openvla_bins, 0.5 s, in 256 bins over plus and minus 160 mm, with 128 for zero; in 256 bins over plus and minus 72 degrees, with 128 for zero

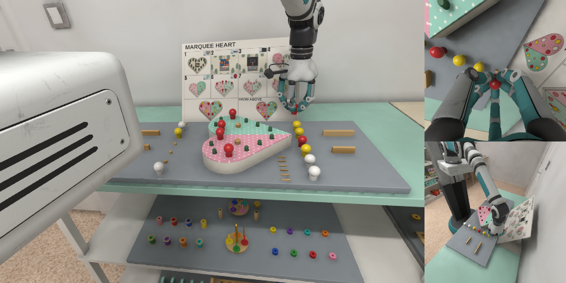R 263 -113 713, 8 85 52, 62 -45 64, 18, tips 0 -17 145, 15 -5 146, 10 14 145, -11 14 146, -16 -5 146. Base. Camera 1179, -8 -85 -52

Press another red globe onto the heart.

74 134 69 128 128 128 5 128 131 126 124 129 124 125 125 124 130 125 124 132 129 124 128 128 128
